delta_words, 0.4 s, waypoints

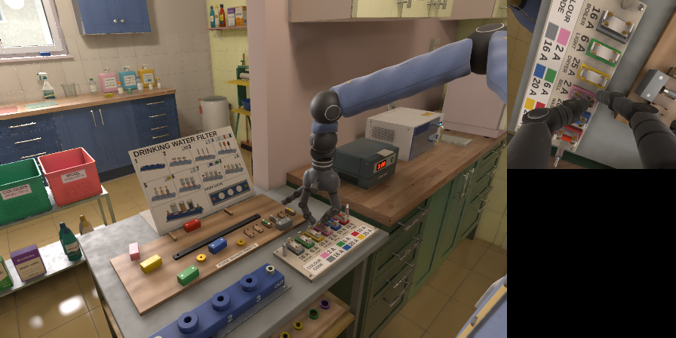R 191 547 819, 1 100 0, -86 1 51, 64, tips 0 -15 176, 15 15 178, -15 129 153. Base. Camera 596, -1 41 91, 100 4 0

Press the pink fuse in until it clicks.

R down 18 tipaway 0 open 2t500499501i500500500m500500500 B500500500
